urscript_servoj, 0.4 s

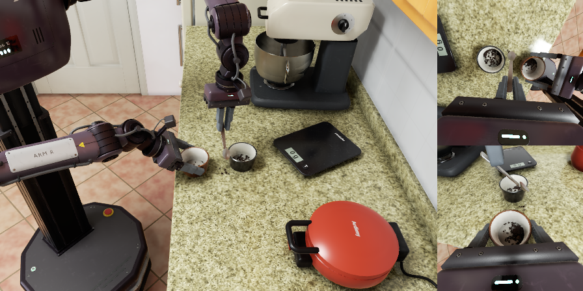R joints 51 10 -93 87 -12 -33 -115, 453 226 35, 43 66 -62, 84 -54 0, 83. L joints 102 59 -112 97 -74 10 -84, 491 303 131, 0 -12 -99, -53 -84 10, 11. Torso joints 832. Camera 962 -299 762, -46 57 -68, 77 64 2
servoj([0.8901, 0.1735, -1.6179, 1.5158, -0.2026, -0.5835, -2.0013]) # right
rq_move(63) # right
servoj([1.7839, 1.0260, -1.9461, 1.6880, -1.2904, 0.1752, -1.4682]) # left
rq_move(229) # left
set_torso([0.832])

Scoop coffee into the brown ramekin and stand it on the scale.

servoj([0.8918, 0.1756, -1.6151, 1.5254, -0.2074, -0.5905, -1.9988]) # right
rq_move(93) # right
servoj([1.8091, 0.8915, -1.9920, 1.5360, -1.2931, 0.1092, -1.4093]) # left
rq_move(255) # left
set_torso([0.829])
